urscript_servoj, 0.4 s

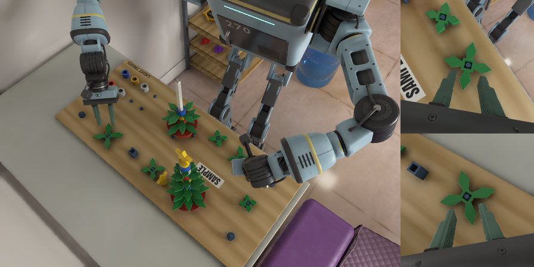R joints 126 60 -123 99 -91 33 4, 578 -317 67, 42 31 -85, 58 -82 -1, 37. L joints 117 37 -111 85 125 -76 73, 475 177 68, -42 -31 -85, -59 81 -1, 35. Torso joints 409. Base. Camera 924 277 1007, -43 -26 -86, -51 86 -1
servoj([2.1915, 1.0455, -2.1430, 1.7296, -1.5855, 0.5787, 0.0646]) # right
rq_move(170) # right
servoj([2.0355, 0.6528, -1.9304, 1.4784, 2.1773, -1.3291, 1.2710]) # left
rq_move(173) # left
set_torso([0.409])
set_base([0.000, 0.000, 0.0000])

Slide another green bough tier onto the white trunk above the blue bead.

servoj([2.1339, 1.0240, -2.1440, 1.6925, -1.6029, 0.5289, 0.0607]) # right
